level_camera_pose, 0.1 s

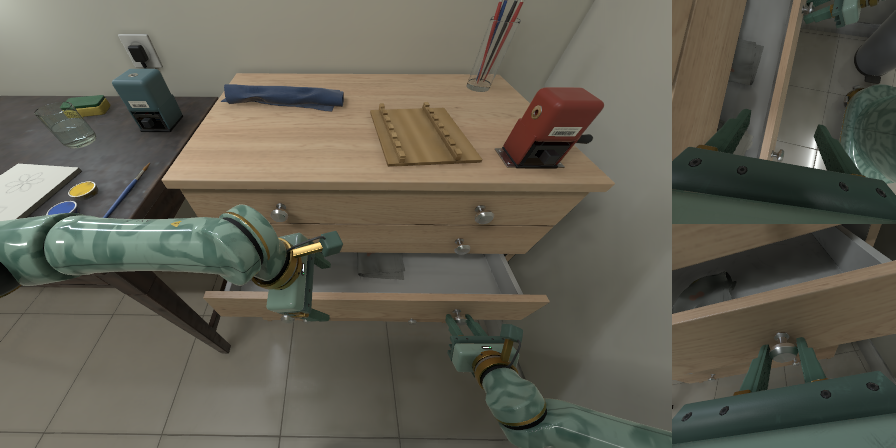R 289 594 202, 2 54 84, 100 -1 -1, 34. L -25 423 200, 42 89 16, -1 18 -98, 85. Base. Head 0 50. Camera 1109, 0 77 64, 100 0 0
R572648300502554584600499499034 L494606300542589516499518402085 B500500500 E500500

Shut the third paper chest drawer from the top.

R572649307501553585600499499024 L494606300542589515499518402085
